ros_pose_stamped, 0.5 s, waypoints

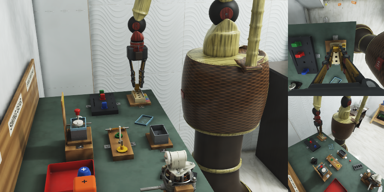R 409 -67 82, 0 0 -100, -100 -7 0, 20. Camera 558 1353 605, -12 -92 -38, -99 13 0
pose: {position: {x: 0.4088, y: -0.0667, z: 0.0824}, orientation: {x: -0.732, y: 0.681, z: -0.001, w: 0.001}}
gripper: {position: 0.0197}

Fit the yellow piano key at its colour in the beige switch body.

pose: {position: {x: 0.4088, y: -0.0665, z: 0.0701}, orientation: {x: -0.732, y: 0.681, z: -0.002, w: 0.001}}
gripper: {position: 0.0000}
